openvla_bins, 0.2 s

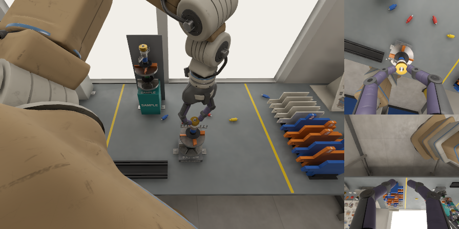R 449 247 178, 2 43 90, -100 -3 3, 24, tips 0 -21 146, 0 20 147. L 70 16 508, 0 64 77, 93 -29 24, 20, tips 0 18 145, 0 -18 146. Base. Head 48 50. Camera 608, 0 -64 -77

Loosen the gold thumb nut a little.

128 128 128 128 128 128 49 128 128 128 128 128 128 128 128 128 128 127 127 10 128 130 130 128 125 131 128 128 128 128 128
